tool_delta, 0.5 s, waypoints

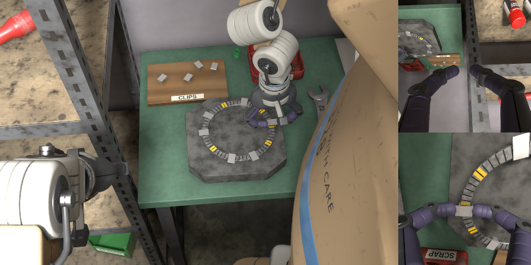R 114 850 575, 5 100 1, -99 5 -11, 18, tips 0 -18 129, 0 16 130. L -189 606 340, -4 83 56, -100 0 -7, 14, tips 0 15 146, 0 -15 147. Base. Camera 896, -5 83 55, 100 6 0

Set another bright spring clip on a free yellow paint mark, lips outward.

R501499505507501498485t500503499i500494497 L501501500500500500501t500500500i500500500 B500500500
